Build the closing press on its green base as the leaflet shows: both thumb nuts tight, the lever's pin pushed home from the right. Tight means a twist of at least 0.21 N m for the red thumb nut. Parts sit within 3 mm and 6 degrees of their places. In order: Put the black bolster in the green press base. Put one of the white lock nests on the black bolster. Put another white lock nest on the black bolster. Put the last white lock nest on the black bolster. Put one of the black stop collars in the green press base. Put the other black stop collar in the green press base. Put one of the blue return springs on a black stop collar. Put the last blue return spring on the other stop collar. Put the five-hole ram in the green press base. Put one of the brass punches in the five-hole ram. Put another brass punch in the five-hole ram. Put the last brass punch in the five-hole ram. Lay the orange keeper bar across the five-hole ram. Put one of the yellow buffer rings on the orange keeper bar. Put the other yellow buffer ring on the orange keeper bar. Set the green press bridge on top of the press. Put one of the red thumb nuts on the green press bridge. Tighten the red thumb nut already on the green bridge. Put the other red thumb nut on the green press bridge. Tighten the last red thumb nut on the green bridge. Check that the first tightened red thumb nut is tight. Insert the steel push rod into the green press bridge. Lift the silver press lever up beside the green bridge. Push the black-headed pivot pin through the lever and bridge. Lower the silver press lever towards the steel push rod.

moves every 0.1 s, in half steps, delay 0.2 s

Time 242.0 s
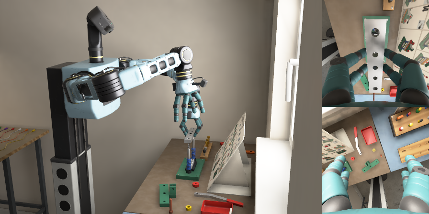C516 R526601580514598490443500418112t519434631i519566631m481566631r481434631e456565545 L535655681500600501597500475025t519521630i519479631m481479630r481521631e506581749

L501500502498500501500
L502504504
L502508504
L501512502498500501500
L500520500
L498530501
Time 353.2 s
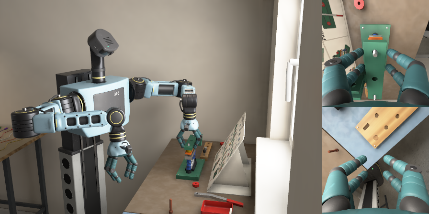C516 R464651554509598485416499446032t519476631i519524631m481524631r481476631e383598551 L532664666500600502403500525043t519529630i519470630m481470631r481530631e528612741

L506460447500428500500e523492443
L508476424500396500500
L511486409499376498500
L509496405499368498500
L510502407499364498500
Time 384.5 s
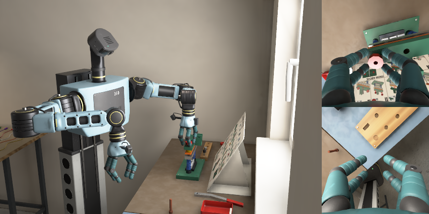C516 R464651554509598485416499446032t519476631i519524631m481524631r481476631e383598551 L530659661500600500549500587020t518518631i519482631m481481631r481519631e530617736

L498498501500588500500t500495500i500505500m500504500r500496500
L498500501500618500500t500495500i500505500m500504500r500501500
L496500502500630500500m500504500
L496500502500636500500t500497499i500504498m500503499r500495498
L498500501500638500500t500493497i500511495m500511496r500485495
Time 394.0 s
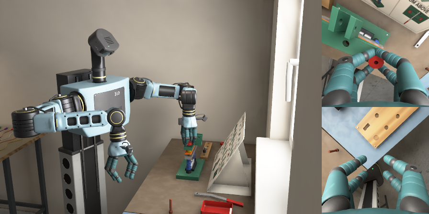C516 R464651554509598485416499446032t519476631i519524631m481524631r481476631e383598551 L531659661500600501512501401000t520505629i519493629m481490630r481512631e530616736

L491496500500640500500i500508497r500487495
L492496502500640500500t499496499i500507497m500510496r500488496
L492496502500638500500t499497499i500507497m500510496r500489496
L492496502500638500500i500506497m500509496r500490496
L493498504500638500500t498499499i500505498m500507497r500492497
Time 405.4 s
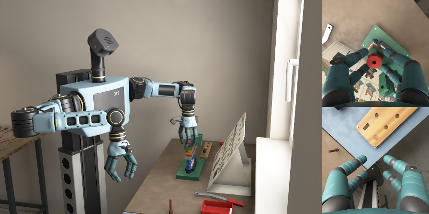C516 R463651555509598485416499446032t519476631i519524631m481524631r481476631e383598551 L530659661500600500456500590030t519524631i519477631m481478631r481521631e530614737

L498500501500354500500t500498500i500502500r500499500
L499498503499350498500
L499498503499350498500
L498500501500350500500
L498500501500350500500
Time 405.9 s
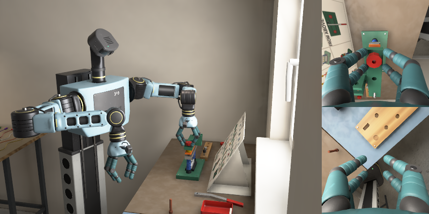C516 R464651554509598485416499446032t519476631i519524631m481524631r481476631e383598551 L530659660500600500400500505028t519522631i519477631m481478631r481522631e530615736

L498500501500350500500e501498497
L498498501499350498500
L498498501499350498500
L498498501500350500500
L498500501500350500500
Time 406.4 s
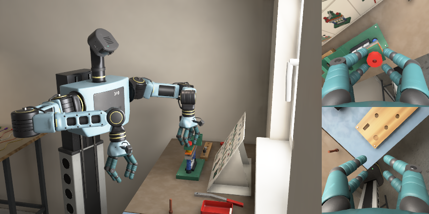C516 R464651554509598485416499446032t519476631i519524631m481524631r481476631e383598551 L530659660500600500437500422028t519522631i519478631m481478631r481522631e530615736

L498500501500350500500
L497500504500350500500
L497500504500350500500
L499498503500350500500
L498500501500350500500
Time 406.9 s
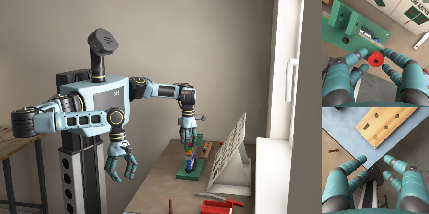C516 R464651554509598485416499446032t519476631i519524631m481524631r481476631e383598551 L530659660500600500537500407028t519522631i519478631m481478631r481522631e530616736

L498500501500350500500
L498500501500350500500e501500497
L498498501500350500500
L499498503500350500500
L499498503501350502500
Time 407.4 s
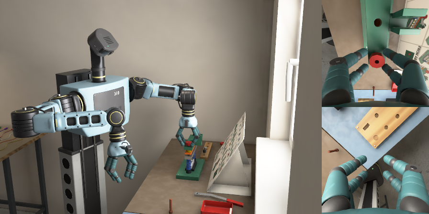C516 R464651554509598485416499446032t519476631i519524631m481524631r481476631e383598551 L530660660500600500599500486028t519522631i519478631m481478631r481522631e530617736

L498500501501350502500
L498500501500356500500
L498500501500392500500
L498500501500438500500
hold
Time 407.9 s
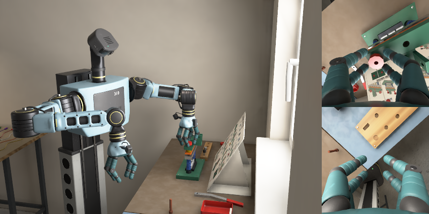C516 R464651554509598485416499446032t519476631i519524631m481524631r481476631e383598551 L530660660500600500563500577028t519522631i519478631m481478631r481522631e530618736

hold
hold
hold
Lt500496500i500505500m500504500r500495500
L499498503500504500500
Lt500495500i500505500m500504500r500495500
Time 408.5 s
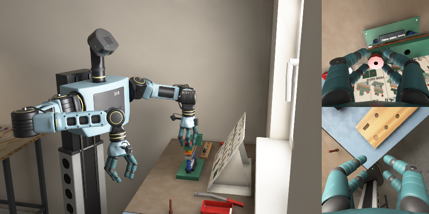C516 R464651554509598485416499446032t519476631i519524631m481524631r481476631e383598551 L530660660499600500548500588028t519522631i519478631m481478631r481522631e529619736

L499498503500512500500t500495500i500505500m500504500r500495500
L498500501500548500500t500496500i500505500m500504500r500495500
L498500501500588500500t500496500i500505500m500504500r500498500
L498500501500618500500t500495500i500505500m500504500r500500499
L498498501500630500500i500504500m500499500r500500499
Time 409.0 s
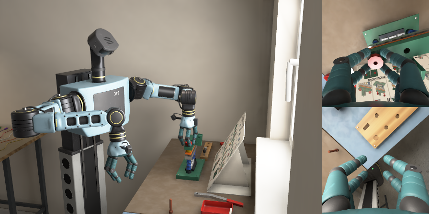C516 R464651554509598485416499446032t519476631i519524631m481524631r481476631e383598551 L530660661499600500556500583015t519515631i519484631m481483631r481517631e529618736

L498498501500636500500t500498499i500505498m500504499r500492498
L498498501500638500500t500494496i500512494m500512495r500484494e504488498
L498500501500638500500t500490494i500518490m500520491r500476490
L497498499500638500500t500489494i500517490m500519490r500477489
L496498500500638500500t500491496i500515492m500518491
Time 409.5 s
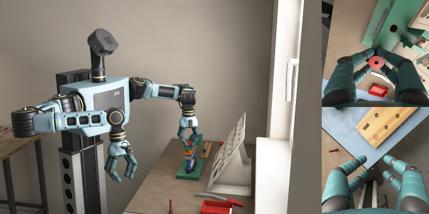C516 R464651554509598485416499446032t519476631i519524631m481524631r481476631e383598551 L530660661499600501599500510003t519510630i519491630m481487630r481515631e530618736

L496496500498640501500m500517492
L496496500500640500500
L495496498500640500500t499494497
L495496498500638500500
L493496499500638500500
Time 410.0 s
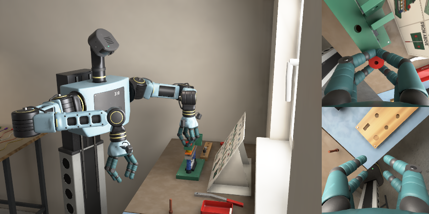C516 R464651555509598485416499446032t519476631i519524631m481524631r481476631e383598551 L531660661500600500565501424000t520506628i519495628m481490629r481514630e530616736

L493496499500638500500
L493496499500640500500
L491496500500640500500
L491496500498640501500
L491496500498638501500
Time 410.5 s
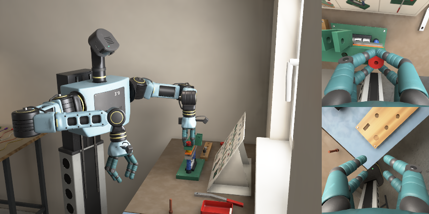C516 R464651554509599485416499446032t519476631i519524631m481524631r481476631e383598551 L531660661500600501474501403000t519506628i519495628m481490629r481513630e530616736

L490496503500638500500
L490496503500640500500
L490496503500640500500
L491496505500640500500e501492502
L491496505500638500500e502490499
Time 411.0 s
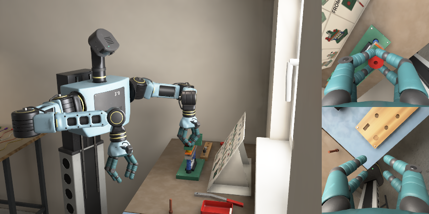C516 R464651554509599485416499446032t519476631i519524631m481524631r481476631e383598551 L531660660501600500406501467000t519506628i519494628m481489630r481513630e530616736

L493496504500638500500
L493496504501638502500
L494496505501640502500m500518491
L496496505501632502500
L496496505500596500500
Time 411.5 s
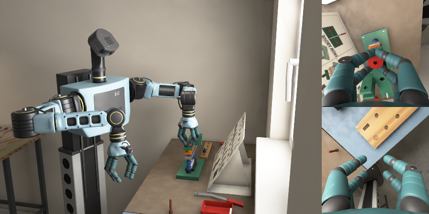C516 R464651554509599485416499446032t519476631i519524631m481524631r481476631e383598551 L531660660501600500419501559000t519506627i519494628m481488630r481512630e530614737

L496496505500554500500
hold
hold
hold
hold
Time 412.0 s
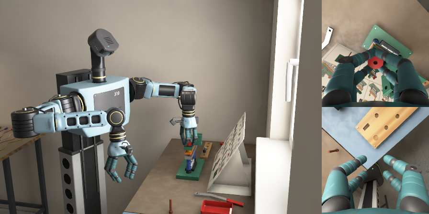C516 R464651554509599485416499446032t519476631i519524631m481524631r481476631e383598551 L531660660500600500468500595000t519506627i519494628m481488630r481512630e530614737

L497498504
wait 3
L497496504500498500500t499496498i500512493m500517492r500481491
L496496505500496500500t499503501i500503498m500508496r500490496
L496496505500494500500t499512503i500490502m500496500r500503500
L496496505501486502500t500516503i500484503m500490501r500509501
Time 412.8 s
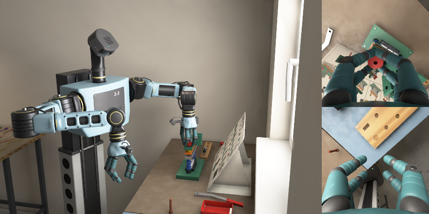C516 R464651554509599485416499446032t519476631i519524631m481524631r481476631e383598551 L531660660500600500469500595000t519506627i519494628m481488630r481512630e530614737

L497496504501452502500t500516503i500484503m500490501r500510501
L498498501500412500500t500509502i500485502m500491501r500509501
L498500501500380500500t500502500i500494500m500495500r500504500
L498500501500362500500t500499500i500499500m500499500r500501500
L498498501499354498500m500501500
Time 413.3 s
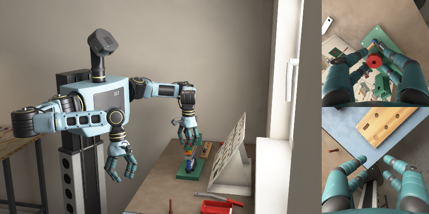C516 R464651554509598485416499446032t519476631i519524631m481524631r481476631e383598551 L530660661500600500441500581030t519523631i519477631m481478631r481522631e530614736

L499498503499350498500
L499500503499350498500i500501500
L498500501500350500500
L498500501500350500500
L498498501500350500500e502498495
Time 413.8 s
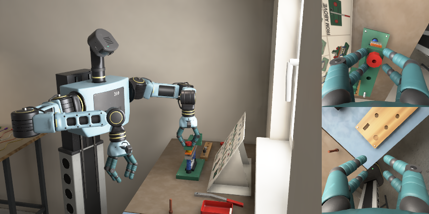C516 R464651554509598485416499446032t519476631i519524631m481524631r481476631e383598551 L530660661500600500400500492028t519522631i519477631m481478631r481522631e530616736

L498500501500350500500
L498498501500350500500
L498498501499350498500
L498498501499350498500
L498500501500350500500
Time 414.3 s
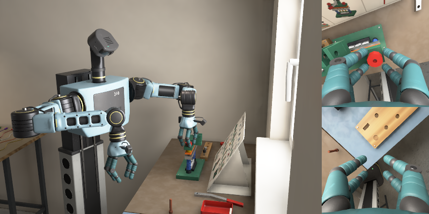C516 R464651554509598485416499446032t519476631i519524631m481524631r481476631e383598551 L530660660500600500457500410028t519522631i519478631m481478631r481522631e530616736

L496500502500350500500
L499500503500350500500
L499500503500350500500
L499500503500350500500
L498500501500350500500
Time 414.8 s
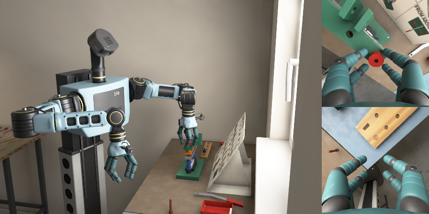C516 R464651554509598485416499446032t519476631i519524631m481524631r481476631e383598551 L530660660500600500557500418028t519522631i519478631m481478631r481522631e530617736

L498498501500350500500e501500497
L498498501500350500500
L499498503500350500500
L499500503500350500500
L498500501501350502500
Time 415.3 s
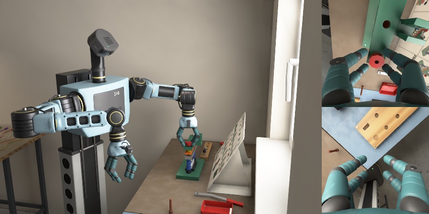C516 R464651554509598485416499446032t519476631i519524631m481524631r481476631e383598551 L530660660500600500600500509028t519522631i519478631m481478631r481522631e530618736

L498500501501358502500
L498500501500396500500
hold
L498498501500476500500
hold
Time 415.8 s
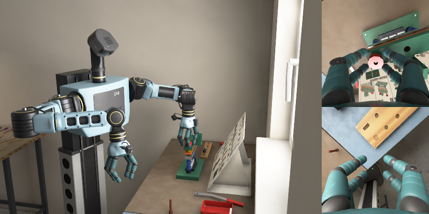C516 R464651554509598485416499446032t519476631i519524631m481524631r481476631e383598551 L530660660500600500553500585028t519522631i519478631m481478631r481522631e530619736

hold
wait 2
L499500503500502500500t500495500i500505500m500505500r500495500
L499500503500504500500
L499500503500506500500t500495500i500505500m500505500r500495500
L498500501500512500500t500495500i500505500m500505500r500495500
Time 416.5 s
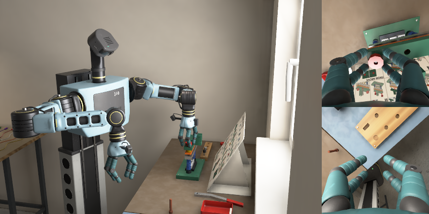C516 R464651554509598485416499446032t519476631i519524631m481524631r481476631e383598551 L530660660499600500548500588027t519521631i519478631m481478631r481522631e530619736

L498500501500548500500t500495500i500505500m500505500r500495500
L498498501500586500500t500495500i500505500m500505500r500499500
L498498501500618500500t500496500i500505500m500499500
L498498501498630501500t500497499i500505498m500505498r500493498
L496498502498636501500t500493497i500512495m500512495r500484494
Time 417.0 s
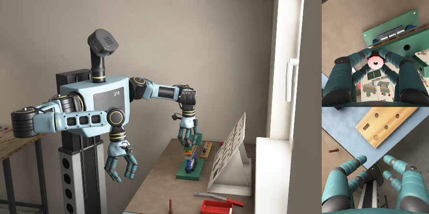C516 R464651554509598485416499446032t519476631i519524631m481524631r481476631e383598551 L530660661499600500566500575011t519513631i519486631m481486631r481516632e530619736

L498498501500638500500t500489494i500518490m500521490r500477489
L498498501499638498500t500489494i500517491m500520490r500477489e502490499
L498498501499638498500
L496496500500638500500t499492496
L496496500500640500500
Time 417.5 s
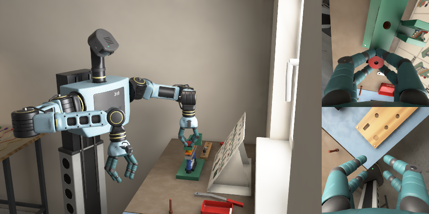C516 R464651554509598485416499446032t519476631i519524631m481524631r481476631e383598551 L530660661499600501600501491000t519507629i519494628m481489630r481514631e530618736

L496496500500640500500m500517491
L495496498500640500500
L495496498500638500500
L493496499500638500500
L493496499500638500500
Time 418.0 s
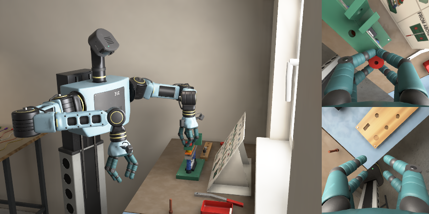C516 R464651555509598485416499446032t519476631i519524631m481524631r481476631e383598551 L531660661500600501549501413000t519507629i519494628m481490629r481514631e530617736

L491496500500640500500
L491496500500640500500
L491496500498640501500
L491496500498640501500
L491496500500640500500
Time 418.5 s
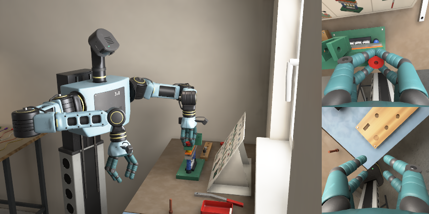C516 R464651554509599485416499446032t519476631i519524631m481524631r481476631e383598551 L531660661500600501456501410000t520505628i519493628m481491629r481513630e530617736

L491494500500640500500e503490501
L496498500500478500500e501502497
Lt498499499i500516492m500512494r500482491
Lt498497499i500519491m500513493r500479490
hold
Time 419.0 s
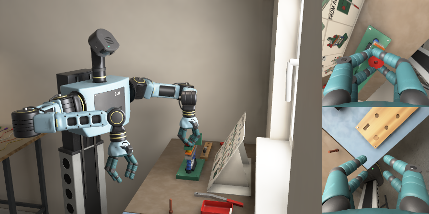C516 R464651554509599485416499446032t519476631i519524631m481524631r481476631e383598551 L531660661500600500405500468000t521501626i519491629m481495627r481511630e530616736

hold
L496498500500512500500t498492496i500518490m500519490r500479489
L496498500500528500500t498487493i500525484m500526484r500472483
L496498500500540500500t498487492i500526483m500527483r500471482
L496498500500546500500t498487493i500527483m500527483r500470481
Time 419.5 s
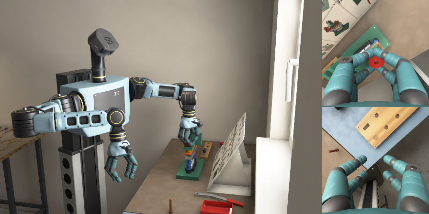C516 R464651554509598485416499446032t519476631i519524631m481524631r481476631e383598551 L531660661500600500418500443000t521503627i519494629m481493629r481509630e530616736

L495498498498548501500t498491495i500528482
L493498499500550500500i500529481r500469480
L493498499500550500500t497491495i500531480
L492500497500550500500r500472481
L490500498500552500500i500533479m500521485
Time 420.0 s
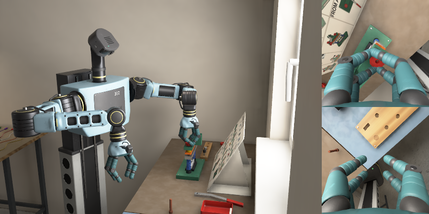C516 R464651555509598485416499446032t519476631i519524631m481524631r481476631e383598551 L532660661500600500404500473000t521497624i519491630m481500627r481507629e530616737

L490500498500550500500i500534478r500469480
L490500498502542499500t497493496r500468479
L490502498502532499500
L496498500500500500500m500520486
Lt497493496i500536477r500466477
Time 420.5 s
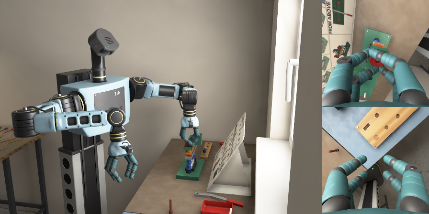C516 R464651555509598485416499446032t519476631i519524631m481524631r481476631e383598551 L532660661500600499400500502000t521495624i519488631m481501626r481510631e530616737

hold
Li500536477
Lm500520485
L498498501500500500500
hold
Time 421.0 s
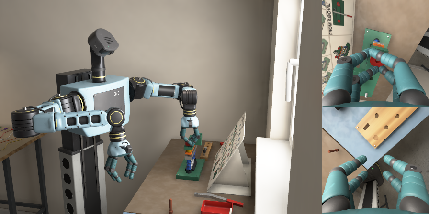C516 R464651554509598485416499446032t519476631i519524631m481524631r481476631e383598551 L532660661500600498400500502000t521495625i519488631m481502626r481510631e529616737

Lt497492495
Li500536477
hold
Lt498494496i500534480m500518488r500468480
Lt498506501i500518490m500503496r500483490
Lt498521505i500497498m500483503r500505498
Lt498524505i500487500m500474504r500514500
Lt498527507i500486501m500472506r500514501
Lt498532507i500489501r500511500
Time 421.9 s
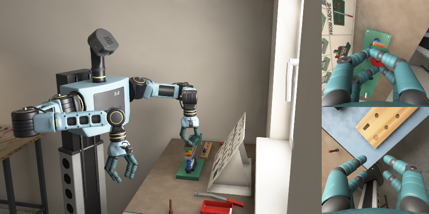C516 R464651554509598485416499446032t519476631i519524631m481524631r481476631e383598551 L532660661500600498400500501000t521497624i519488631m481501625r481512631e529616738

L486500503t498533507m500492501r500508500
Lt497535507i500499500m500499500r500507500
Lt497537506r500505500
Lt496539506
L474504502t497542506m500501500r500502500
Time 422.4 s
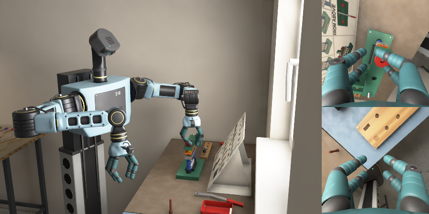C516 R465651554509599485416499446032t519476631i519524631m481524631r481476631e382598551 L535659660501600498400501501016t520508625i519475631m481475631r481524631e530615738

L468504499505504502500t496544505i500501500m500501500r500499500
L465504498t496545505
L468506499507504501500t496545504m500501500r500497500
Lt500494500r500497500
Lt502475500
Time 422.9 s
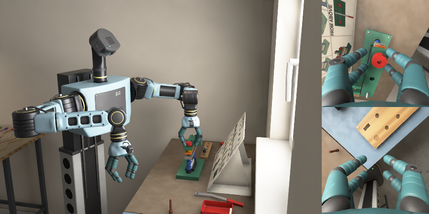C516 R464651555509598485416499446032t519476631i519524631m481524631r481476631e382598551 L532660660500600499400500501048t517541633i519476631m481476631r481526631e530616736

Lt502473500
Lt502484499r500499500
Lt501493499
Lt501494499i500506500m500504500r500495500
Lt500494500
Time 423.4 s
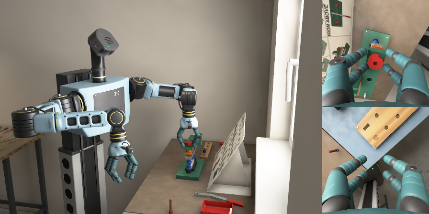C516 R464651554509599485416499446032t519476631i519524631m481524631r481476631e383598551 L531660660500600501400500502032t518525632i519476631m481477631r481524631e530616735

L498500501t500495500i500506500m500505500r500495500
Lt500495500i500506500m500504500r500495500
Lt500494500i500506500m500504500r500495500
Li500506500m500505500r500495500
Lt500495500i500505500m500499500r500495500
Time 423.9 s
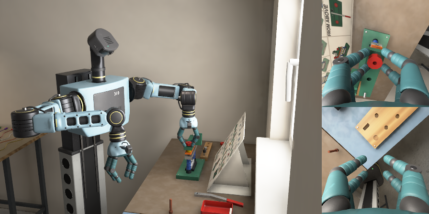C516 R464651554509598485416499446032t519476631i519524631m481524631r481476631e383598551 L531660660501600501400501502019t519518631i519483631m481481631r481518631e530616735

Lt500498499i500503499m500503499r500497499
Lt500493497i500512495m500513495r500488495
Lt500487493i500521488m500525489r500477488
Lt500482491i500527483m500531484r500470483
Lt500487493
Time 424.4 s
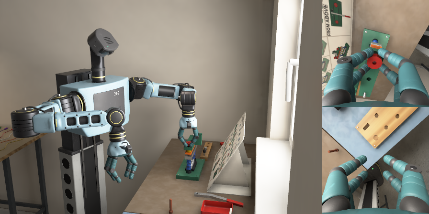C516 R464651554509598485416499446032t519476631i519524631m481524631r481476631e383598551 L530660660501600501400501502005t519511630i519490631m481482631r481514631e530616735

L497496499500502500500t500487493i500524485m500528484
L497496499500514500500m500527485
L497496499498528501500t499488494i500523486m500526486r500473485
L497496499498540501500m500525486r500474485
L495496498500548500500t499489495i500522487m500523487r500474486
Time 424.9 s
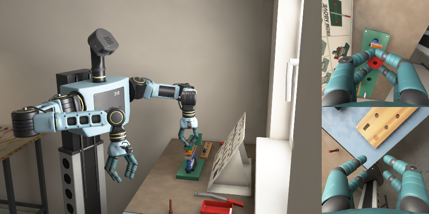C516 R464651555509598485416499446032t519476631i519524631m481524631r481476631e383598551 L531660660500600501400500504000t519505628i519494629m481488630r481511630e530616735

L495496498500550500500t499490495m500522488r500475486
L495496498500550500500i500521488m500520489r500476487
L495496498500542500500t499492496i500520489m500518490r500477488
L496498500500498500500t499493496i500519489m500516491r500478489
Lt498492497i500521489m500516492r500478489
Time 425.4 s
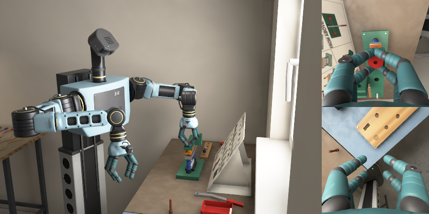C516 R464651555509598485416499446032t519476631i519524631m481524631r481476631e383598551 L531660660500600501406500533000t520504627i519493629m481492629r481512630e530616735

hold
hold
L495498498
Li500520490m500516491r500480490
L495498498500508500500t498496498i500515493m500510494r500486493
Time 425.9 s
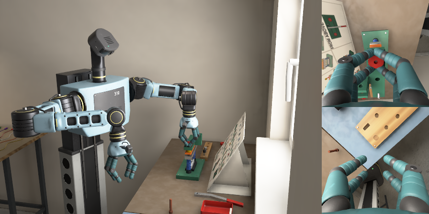C516 R464651555509598485416499446032t519476631i519524631m481524631r481476631e383598551 L531660660500600500405500532000t521504628i519492630m481493629r481509630e530616736

L495498498500518500500t498498499i500512495m500507496r500488495
L495498498500524500500t498499500i500510497m500505498r500491497
L495498498502528499500t498500500i500509497m500504498r500491497
L495500498502532499500i500508497m500503499r500492497
L495500498500532500500t498502501i500508497m500502499r500493497
L495500498500528500500i500506498m500501500r500494498
